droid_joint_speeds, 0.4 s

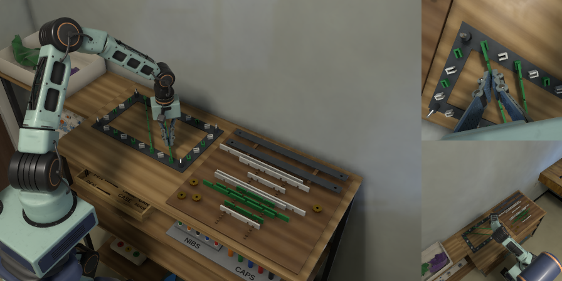R joints -27 44 -41 103 37 48 -76, 524 -32 54, 0 -1 -100, -70 71 0, 4. Torso joints 331. Base. Camera -388 -826 1147, 61 41 -67, 55 -83 0

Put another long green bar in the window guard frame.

[0.00, 0.04, 0.02, -0.02, 0.00, -0.01, 0.02, 1.00, 0.000, 0.000, 0.000, 0.000]
